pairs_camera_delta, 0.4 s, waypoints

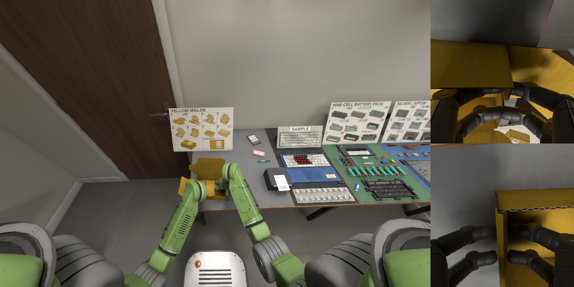R 56 264 832, -6 55 83, -100 -8 -2, 12, tips 18 -15 128, 18 13 127, -18 13 128, -18 -14 127. L -110 249 821, -13 21 97, -99 -2 -13, 0, tips 17 8 130, 18 -5 129, -18 -5 129, -18 5 129. Base. Camera 811, 0 -66 -75

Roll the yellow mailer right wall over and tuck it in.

R: position x=+2 y=-16 z=-5 rotation rx=+15.4 ry=+4.0 rz=-2.5 grip=-1 thumb thumb_x=+0 thumb_y=-1 thumb_z=+0 index index_x=+0 index_y=-1 index_z=+0 middle middle_x=+0 middle_y=+0 middle_z=+0 ring ring_x=+0 ring_y=+1 ring_z=+0 | L: position x=+0 y=+4 z=+3 rotation rx=-0.2 ry=-0.4 rz=+0.2 thumb thumb_x=+1 thumb_y=-21 thumb_z=-18 index index_x=-2 index_y=+25 index_z=-17 middle middle_x=+0 middle_y=+26 middle_z=-23 ring ring_x=+0 ring_y=-27 ring_z=-23 | base forward=+0 left=+0 turn_left=+0.0
